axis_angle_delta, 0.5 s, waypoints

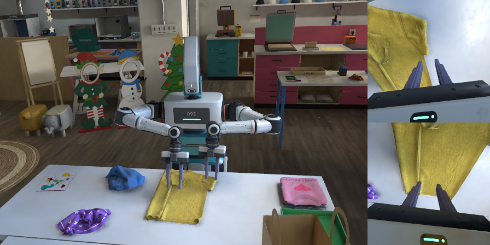R 518 -39 855, 38 -1 -92, 1 100 -1, 47. L 407 132 852, 8 -3 -100, 12 99 -2, 38. Base. Camera 1919 276 1725, -92 -17 -35, -16 99 -4

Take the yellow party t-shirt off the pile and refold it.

right position: 10.1 11.8 -3.2; rotation: -0.14 -0.98 -0.10 10.4; gripper: 4.2
left position: -6.5 1.0 -3.3; rotation: -0.43 0.87 -0.22 6.0; gripper: 4.2
base: 0.0 0.0 0.0
